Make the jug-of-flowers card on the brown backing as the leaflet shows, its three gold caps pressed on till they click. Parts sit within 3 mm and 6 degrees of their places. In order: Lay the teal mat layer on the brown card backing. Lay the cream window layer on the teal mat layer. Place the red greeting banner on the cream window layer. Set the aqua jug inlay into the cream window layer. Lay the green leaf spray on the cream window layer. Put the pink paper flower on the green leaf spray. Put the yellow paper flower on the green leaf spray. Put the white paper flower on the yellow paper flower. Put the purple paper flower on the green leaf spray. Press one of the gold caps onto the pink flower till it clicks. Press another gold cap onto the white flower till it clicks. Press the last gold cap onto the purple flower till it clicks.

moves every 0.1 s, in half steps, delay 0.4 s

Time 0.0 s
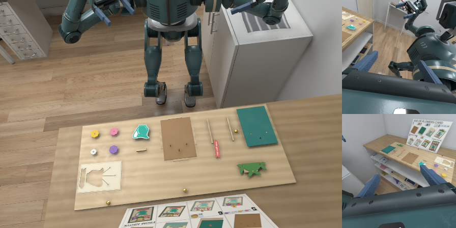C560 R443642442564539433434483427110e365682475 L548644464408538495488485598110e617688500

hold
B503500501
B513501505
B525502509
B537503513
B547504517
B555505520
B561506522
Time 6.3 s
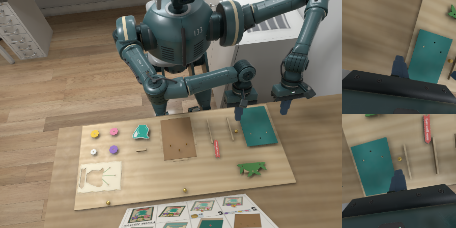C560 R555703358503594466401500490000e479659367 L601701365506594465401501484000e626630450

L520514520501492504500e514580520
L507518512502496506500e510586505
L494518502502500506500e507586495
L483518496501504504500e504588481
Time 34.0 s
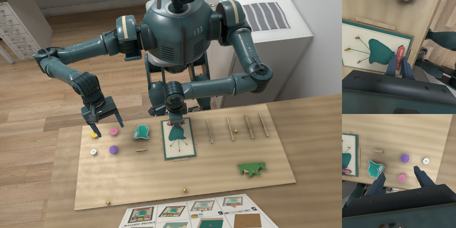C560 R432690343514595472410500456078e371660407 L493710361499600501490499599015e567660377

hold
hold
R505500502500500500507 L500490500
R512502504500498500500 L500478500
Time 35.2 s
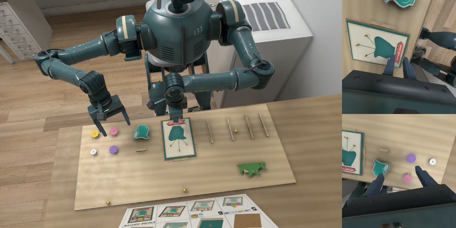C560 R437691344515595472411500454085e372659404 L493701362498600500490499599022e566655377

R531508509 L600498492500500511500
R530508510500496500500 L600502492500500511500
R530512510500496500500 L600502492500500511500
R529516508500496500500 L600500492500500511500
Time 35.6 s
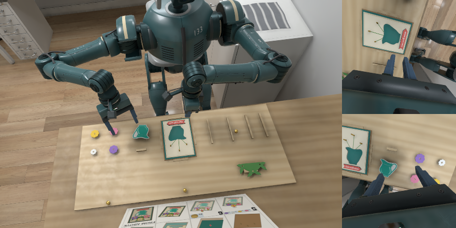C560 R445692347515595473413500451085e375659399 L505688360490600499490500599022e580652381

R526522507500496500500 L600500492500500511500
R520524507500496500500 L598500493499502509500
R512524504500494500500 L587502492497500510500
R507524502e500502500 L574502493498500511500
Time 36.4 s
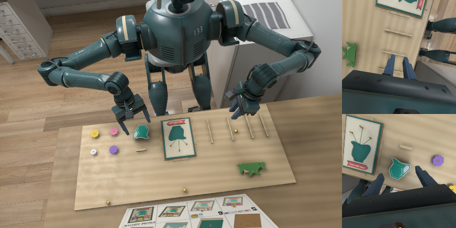C560 R456699350517595474417499445085e379661392 L549689357473596497490500599022e615661403

R500502500 L502506499
hold
hold
hold
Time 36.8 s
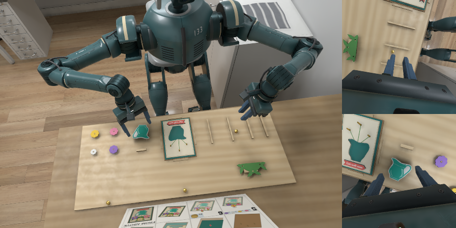C560 R456702350517595474417499444085e378661393 L556690356469595497490500600022e620663410

hold
R500506496
R503512492
R503518492500498500500
R503522492
R503520492
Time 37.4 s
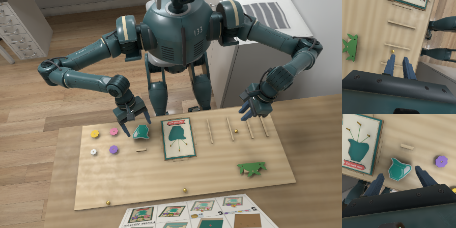C560 R456702350517595474417499444085e378661393 L556690356469595497490500599022e620664410

R504516494
R503512497
R502508499
hold
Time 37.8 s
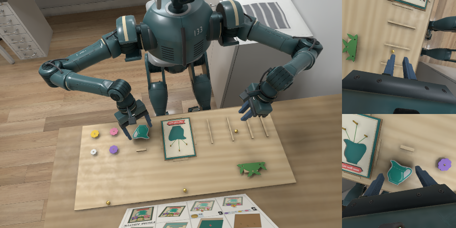C560 R457706348517595474418499443085e379662392 L556690356469595497490500599022e620664410

R500500500
hold
hold
R500500500500500500476
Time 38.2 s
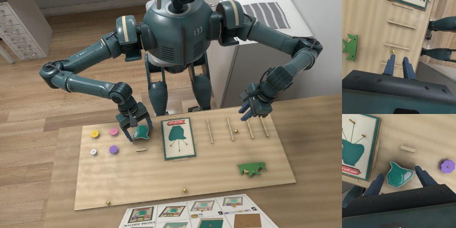C560 R457709347517595474418499443085e379663391 L556690356469595497490500599022e620664410

hold
hold
hold
hold
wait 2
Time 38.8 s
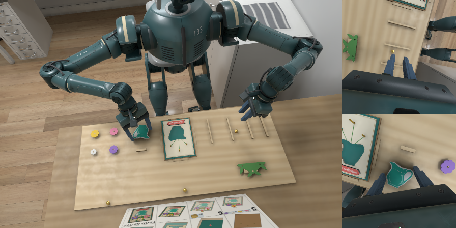C560 R457709347517595474418499443074e379663391 L556690356469595497490500599022e620664410

hold
R500490500
R500478500
R504470500
R511468500
R532472499501498502500
R557476498500496500500
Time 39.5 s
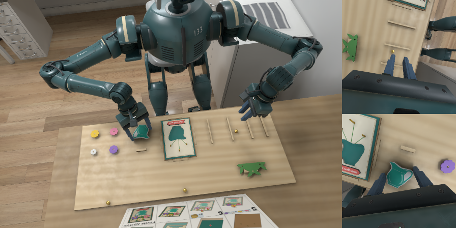C560 R457708347517595474418499443073e379663391 L556690356469595497490500599022e620664410

R578486496500494500500e559488437
R590496495500492500500e569484435
R595502496502490499500e576490437 Le502500499
R593502497501492497500e577496445
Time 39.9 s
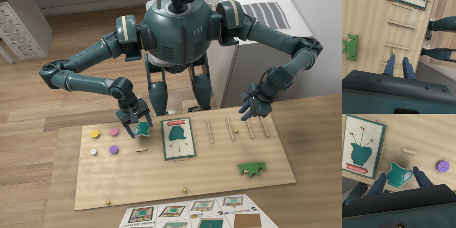C560 R461701347517595475418499442073e382661387 L556690356469595497490500599022e620664410

R583512498499492498500
R564526499499490498500
R538530498501492497500
R513528499501494497500
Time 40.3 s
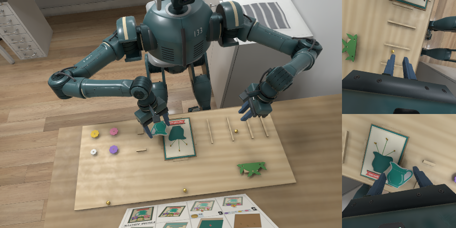C560 R480700346518595476422499438073e397658373 L556690356469595497490500599022e620664410

R502518499
R500508500
R500502500
hold
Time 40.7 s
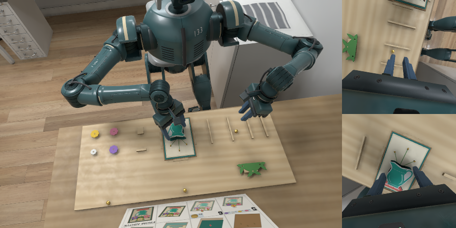C560 R494704346520595478426500433073e408660366 L556690356469595497490500599022e620664410

hold
hold
R502502499498500501500
R501506497
R501506497498502501500
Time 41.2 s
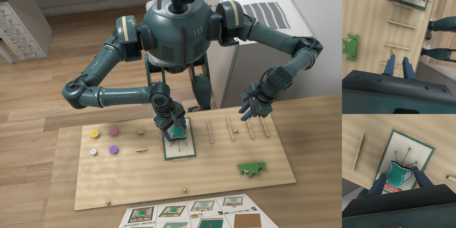C560 R494707346521595478427501432073e408661366 L556690356469595497490500599022e620664410

R500504500
R501504502
R500506500
R500506500
R500506500
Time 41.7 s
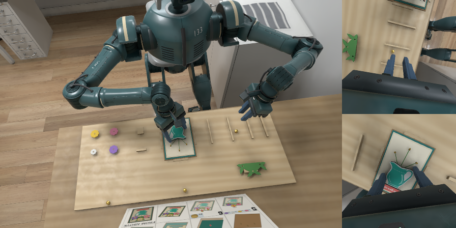C560 R494708345521595477426500432073e408662366 L556690356469595497490500599022e620664410

hold
hold
hold
R500498500500500500510
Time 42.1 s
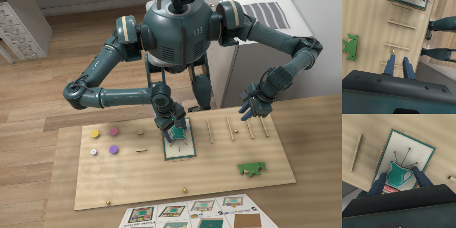C560 R494709345521595477426499433073e408662366 L556690356469595497490500599022e620664410

R500498500500500500507
hold
hold
hold
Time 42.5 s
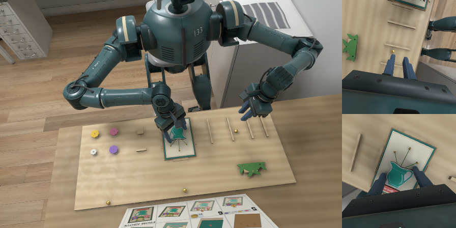C560 R494709345521595477426499433074e408662366 L556690356469595497490500599022e620664410

hold
R500490500 L503502490500500500534
R500478500 L507502478
R500470500 L510502464501500502500
R500464500 L513504455499500503500
R497448499500502500500 L515504445499500503500
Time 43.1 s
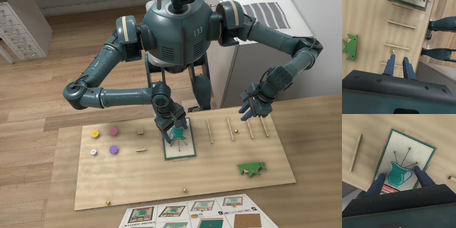C560 R494709345521595477426499433080e408662366 L556690356469595497490500599022e620664410

R491436499500504500500 L516504440
R465438498500506500500 L517504438501500502500
R437448496501508502500 L517504438
R417470495501508502500 L517506438498498501500
